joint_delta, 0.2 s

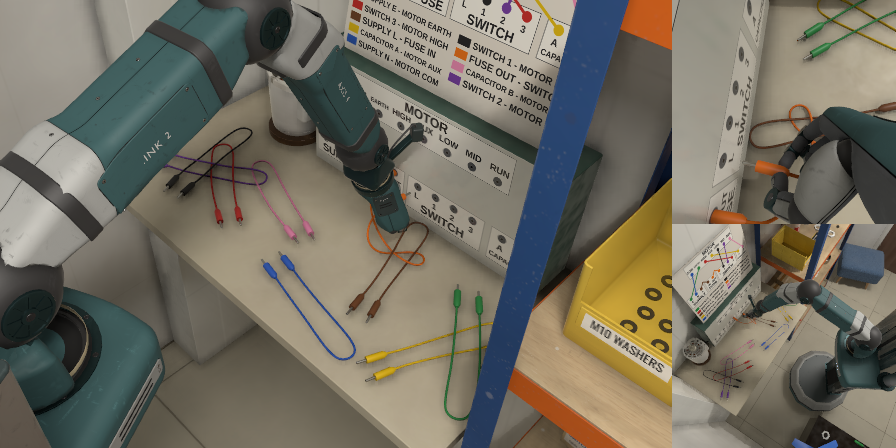R joints 23 62 88 9 130, 659 -240 875, 78 17 -60, -48 -46 -75, 0, tips 18 35 107, 19 56 108, 6 45 63. Torso joints 759. Base. Camera -258 -393 1717, 69 19 -70, 27 -96 1

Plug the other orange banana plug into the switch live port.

R501515469519500501t502518488i503483488m500500501 B500500500
